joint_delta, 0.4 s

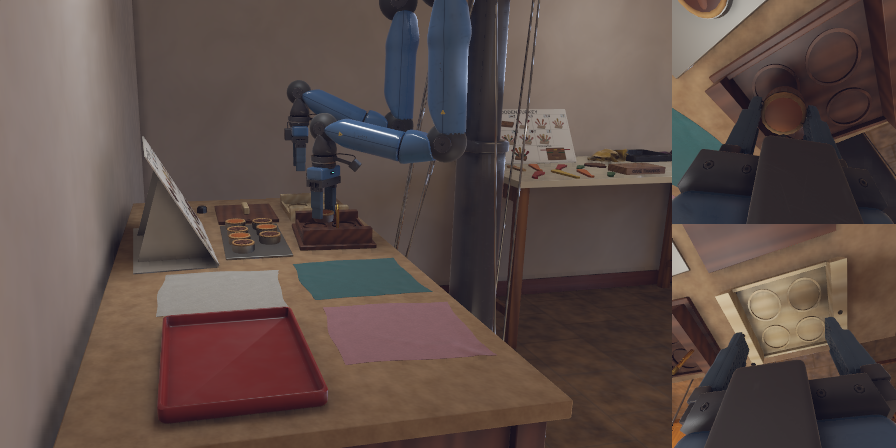R joints 12 -7 122 0 -114 -12, 369 -276 155, 0 0 -100, 0 -100 0, 94. L joints -29 -10 111 0 -100 -10, 335 73 81, 0 0 -100, -63 -78 0, 52. Torso joints 802. Base. Camera 546 1728 460, -14 -96 -24, -99 14 1

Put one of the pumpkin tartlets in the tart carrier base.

L469450541502511485499 B500500500
